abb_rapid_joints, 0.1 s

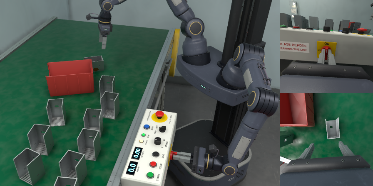R joints 21 25 -2 83 -19 55 1, 502 -441 928, 15 -4 -99, -28 -96 0, 84. L joints 50 77 2 79 81 77 11, 523 297 703, 71 -71 0, -71 -71 0, 9. Torso joints 464. Camera 1140 992 1659, -43 -70 -57, -85 52 1
T_ROB_R: MoveAbsJ [21.2,25.5,-2.2,83.3,-19.3,55.4,0.7], vmax, fine, tool0;
T_ROB_R: g_MoveTo 84.0;
T_ROB_L: MoveAbsJ [49.7,76.8,1.7,78.5,81.1,77.0,10.8], vmax, fine, tool0;
T_ROB_L: g_MoveTo 8.9;
Set_torso [464.2];

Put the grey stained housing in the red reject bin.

T_ROB_R: MoveAbsJ [25.0,27.1,-1.9,78.9,-17.8,56.6,-5.6], vmax, fine, tool0;
T_ROB_L: MoveAbsJ [49.7,76.7,1.7,79.0,81.2,76.8,10.4], vmax, fine, tool0;
T_ROB_L: g_MoveTo 0.0;
